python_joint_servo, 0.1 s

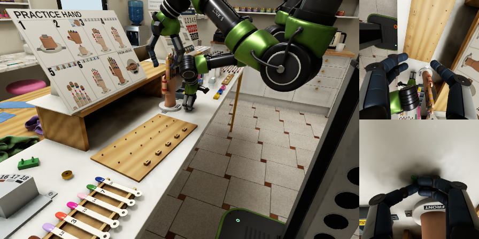R joints -18 9 66 -40 -90 -66, 488 -165 0, 3 -3 -100, 0 100 -3, 0, tips 0 -8 128, 12 6 130, -12 4 129. L joints -20 2 122 -16 -87 -160, 488 104 272, 0 0 -100, 100 8 0, 45, tips 0 32 146, 12 -30 146, -12 -30 146. Torso joints 814. Base. Camera 171 727 433, 34 -82 -46, -92 -40 4
right.servo_j([-0.322, 0.165, 1.157, -0.693, -1.568, -1.148])
right.gripper.move(0.000)
right.move_thumb(0.000, -0.008, 0.128)
right.move_index(0.012, 0.006, 0.130)
right.move_middle(-0.012, 0.004, 0.129)
left.servo_j([-0.351, 0.040, 2.133, -0.275, -1.519, -2.788])
left.gripper.move(0.045)
left.move_thumb(0.000, 0.032, 0.146)
left.move_index(0.012, -0.030, 0.146)
left.move_middle(-0.012, -0.030, 0.146)
torso.move(0.814)
base.move(0.000, 0.000, 0.000)

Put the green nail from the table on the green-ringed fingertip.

right.servo_j([-0.323, 0.163, 1.163, -0.693, -1.572, -1.150])
right.move_thumb(0.000, -0.006, 0.127)
right.move_index(0.012, 0.004, 0.129)
left.move_index(0.012, -0.031, 0.146)
